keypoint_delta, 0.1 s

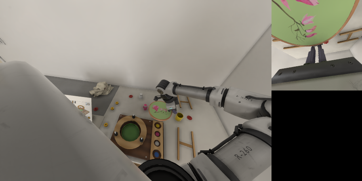R 264 514 353, 50 86 -10, 19 0 98, 11. Base. Camera 648, 0 68 73, 100 0 0

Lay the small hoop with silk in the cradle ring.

R500500500502500511498500490 B496500500
